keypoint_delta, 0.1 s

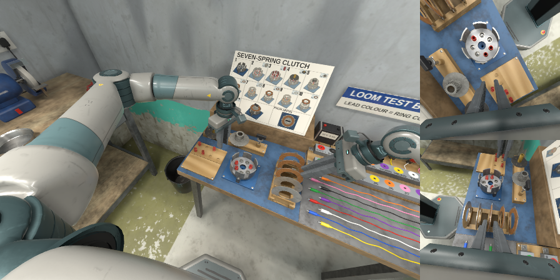R 347 516 317, -45 87 21, 43 0 90, 18. L 55 538 475, 0 100 -1, -74 0 -67, 24. Base. Camera 633, 0 74 68, 100 0 0

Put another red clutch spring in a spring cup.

R500500500 L468514532496500506503500497 B500500500
